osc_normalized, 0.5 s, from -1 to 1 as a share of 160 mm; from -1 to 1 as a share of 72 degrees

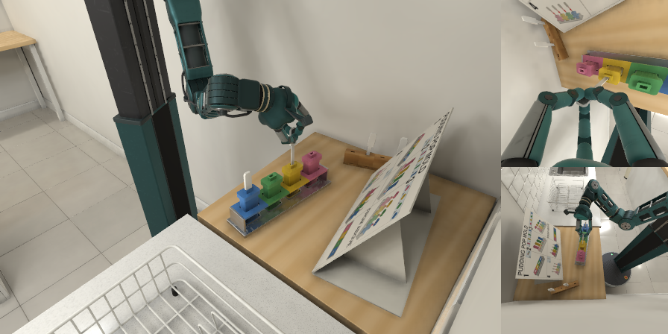R 452 -185 1122, 26 51 -82, -81 -35 -47, 5, tips 0 -9 151, 7 4 151, -13 8 153. Base. Camera 599 -906 1549, -28 76 -59, 95 32 -5

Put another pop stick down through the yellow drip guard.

[0.000, -0.002, -0.192, 0.000, 0.000, 0.000, 1.00, 0.000, 0.000, 0.000, 0.000, 0.000, 0.000, 0.000, 0.000, 0.000, 0.000, 0.000, 0.000]
